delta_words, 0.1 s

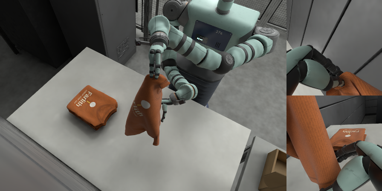R 72 870 427, -39 58 -72, -88 0 48, 74, tips 13 -3 104, 18 82 105, 3 83 105. L 40 476 376, -7 54 -84, 4 84 54, 0, tips 11 -30 105, 18 -41 105, 2 -44 107. Base. Camera 1028, 2 85 53, 100 -2 0

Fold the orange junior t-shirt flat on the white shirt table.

R left 2 down 1 near 2 close 11t500506500i500494500m500496500 L right 0t507458474i496526484m503517489 B500500500
